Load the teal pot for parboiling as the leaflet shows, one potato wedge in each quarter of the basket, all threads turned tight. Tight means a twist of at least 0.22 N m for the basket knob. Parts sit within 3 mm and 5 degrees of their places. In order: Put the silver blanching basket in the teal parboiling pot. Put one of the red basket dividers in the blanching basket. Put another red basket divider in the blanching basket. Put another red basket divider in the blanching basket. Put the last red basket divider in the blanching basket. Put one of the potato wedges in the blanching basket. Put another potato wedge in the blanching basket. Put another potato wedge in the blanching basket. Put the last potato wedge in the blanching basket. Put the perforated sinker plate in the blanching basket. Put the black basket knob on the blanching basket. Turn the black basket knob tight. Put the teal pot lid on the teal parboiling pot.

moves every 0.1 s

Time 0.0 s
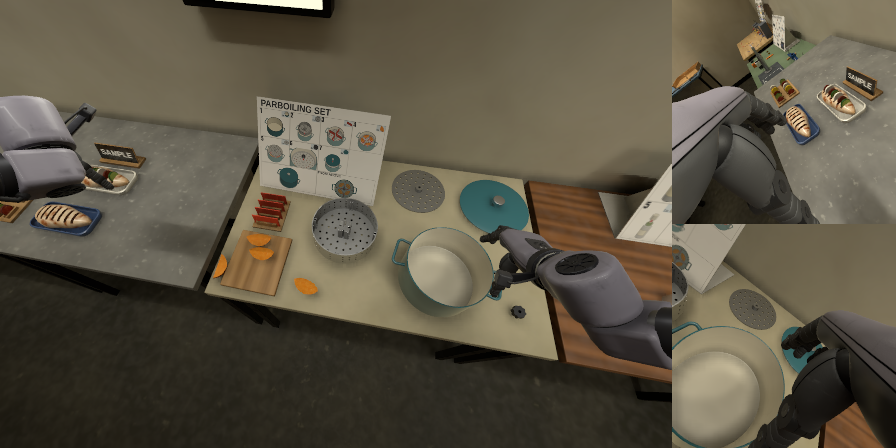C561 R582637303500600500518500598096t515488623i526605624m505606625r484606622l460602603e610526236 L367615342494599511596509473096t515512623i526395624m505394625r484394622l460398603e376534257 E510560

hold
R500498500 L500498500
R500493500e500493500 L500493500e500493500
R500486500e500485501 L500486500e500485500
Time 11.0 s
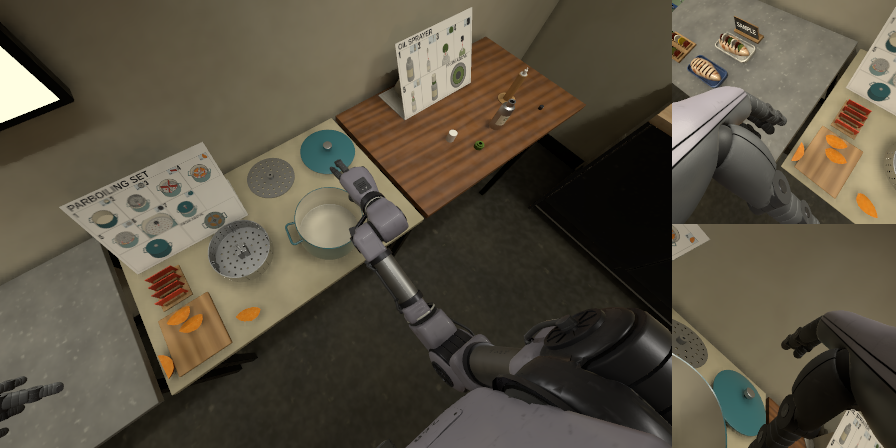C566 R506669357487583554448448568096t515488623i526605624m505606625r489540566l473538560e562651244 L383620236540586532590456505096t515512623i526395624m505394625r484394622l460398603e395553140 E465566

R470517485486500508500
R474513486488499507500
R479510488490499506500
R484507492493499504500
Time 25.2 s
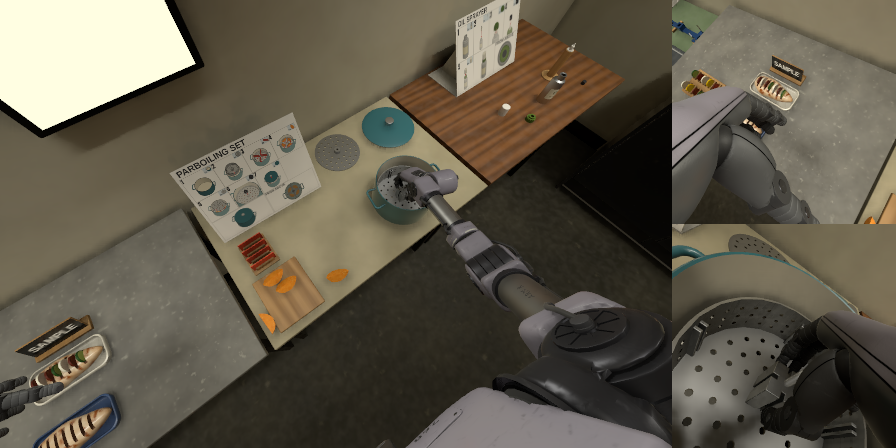C566 R562718381500600500458500591046t515516624i523577625m505578626r488541559l473539554e583639285 L383621234540586532590456506096t515512623i526395624m505394625r484394622l460398603e396554138 E465566

Rr500499505l500499504
Rr500499505l500499504
hold
hold
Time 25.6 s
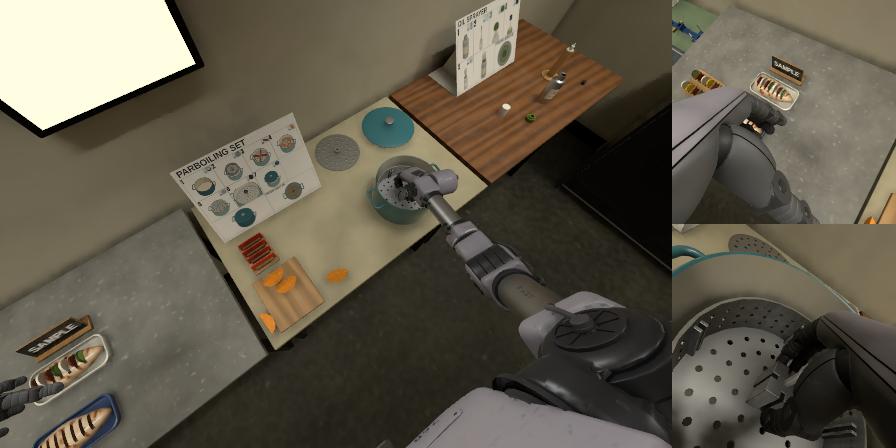C566 R562718381500600500458500591047t515516624i523577625m505578626r489540565l473538559e583639285 L383621234540586532590456506096t515512623i526395624m505394625r484394622l460398603e396554138 E465566

R500493500
R500481500
R501470500
R501462500
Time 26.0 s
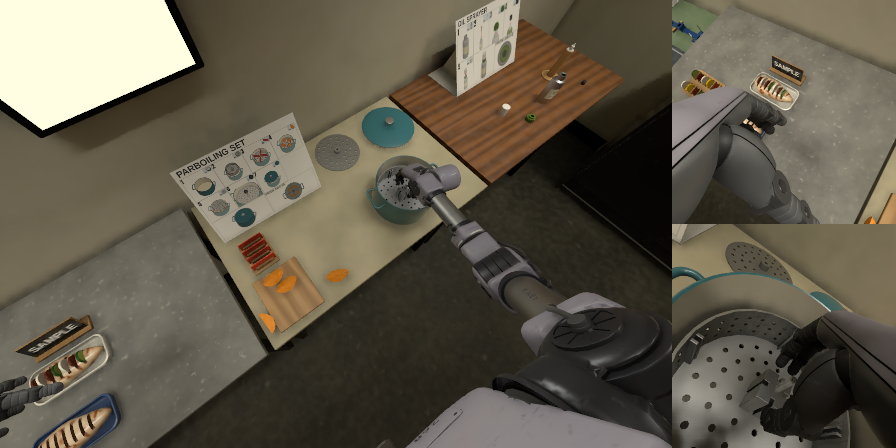C566 R563711381500600500458500591047t515516624i523577625m505578626r489541565l473538559e587638283 L382621234540586532590456506096t515512623i526395624m505394625r484394622l460398603e396554138 E465566

R499458500501500501500
R496458500502502503500
R488464499504505507500
R478478499508509513500
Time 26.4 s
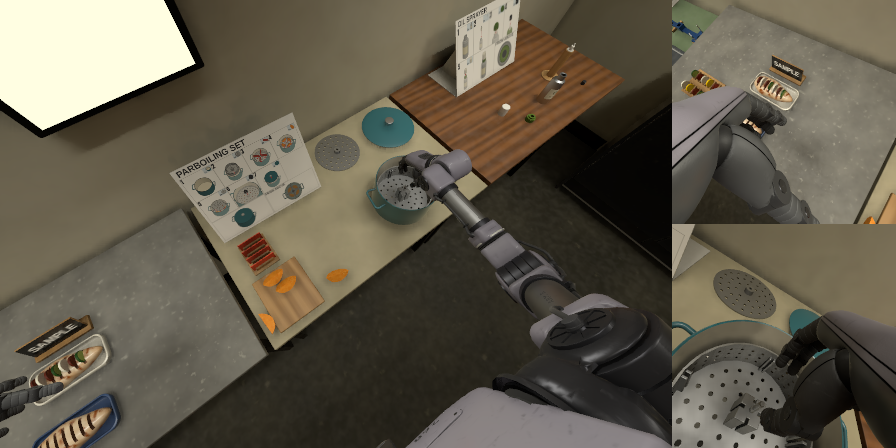C566 R560693381496600504461495592047t515516624i523577625m505578626r489541565l473538559e597636280 L383621234540586532590456506096t515512623i526395624m505394625r484394622l460398603e396554138 E465566

R470489497511512517500
R468495496513513519500
R468497497513513519500
R471498498512512517500
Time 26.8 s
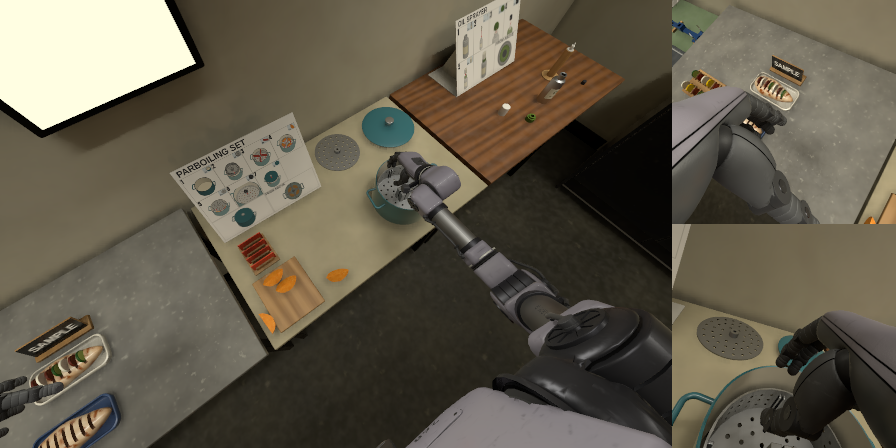C566 R547689381473593524483471594047t515516624i523577625m505578626r489541565l473538559e593642271 L383621234540586532590456506096t515512623i526395624m505394625r484394622l460398603e396554138 E465566

R475498498510510515500
R481499498507507511500
R488500499505504507500
R494501500
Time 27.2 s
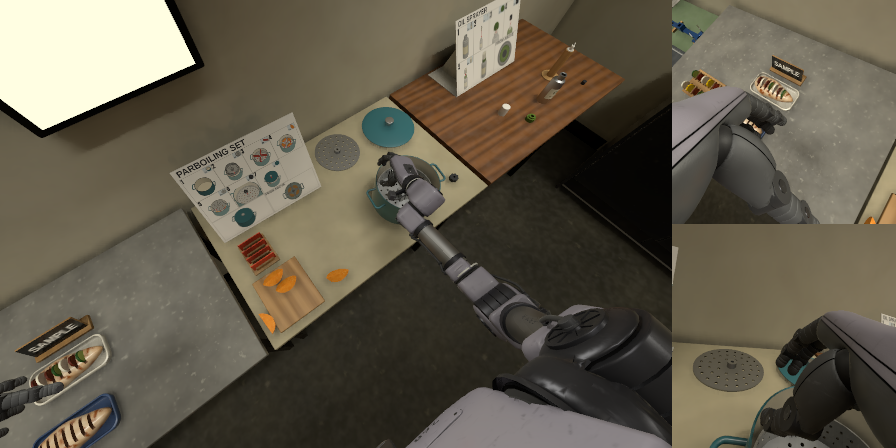C566 R538688380462584538499459591047t515516624i523577625m505578626r489541565l473538559e586646266 L382621234540586532590456506096t515512623i526395624m505394625r484394622l460398603e396554138 E465566

hold
R500500500
hold
B500501503
